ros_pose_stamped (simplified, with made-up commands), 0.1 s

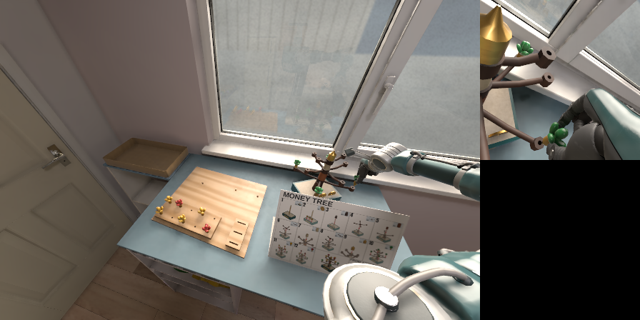R 283 -734 1105, -4 -2 -100, 47 -88 0, 9, tips 15 30 124, 15 65 125, 6 45 62, -10 43 56, -22 42 51. Base. Head -30 40. Camera 125 -51 1617, 66 -38 -64, -50 -87 0
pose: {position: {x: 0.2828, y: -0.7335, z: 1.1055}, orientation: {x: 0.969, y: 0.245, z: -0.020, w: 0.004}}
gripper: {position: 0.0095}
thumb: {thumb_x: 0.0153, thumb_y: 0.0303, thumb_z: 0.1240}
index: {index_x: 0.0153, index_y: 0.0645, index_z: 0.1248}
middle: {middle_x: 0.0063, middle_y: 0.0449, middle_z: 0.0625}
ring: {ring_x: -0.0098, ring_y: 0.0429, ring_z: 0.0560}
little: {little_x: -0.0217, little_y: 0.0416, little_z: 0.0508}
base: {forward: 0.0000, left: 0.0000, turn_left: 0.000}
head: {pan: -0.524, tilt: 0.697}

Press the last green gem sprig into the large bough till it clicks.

pose: {position: {x: 0.2825, y: -0.7334, z: 1.1062}, orientation: {x: 0.969, y: 0.245, z: -0.020, w: 0.004}}
gripper: {position: 0.0000}
thumb: {thumb_x: 0.0164, thumb_y: 0.0354, thumb_z: 0.1230}
index: {index_x: 0.0164, index_y: 0.0595, index_z: 0.1238}
middle: {middle_x: 0.0062, middle_y: 0.0450, middle_z: 0.0624}
ring: {ring_x: -0.0099, ring_y: 0.0430, ring_z: 0.0557}
little: {little_x: -0.0213, little_y: 0.0416, little_z: 0.0509}
base: {forward: 0.0000, left: -0.0001, turn_left: 0.000}
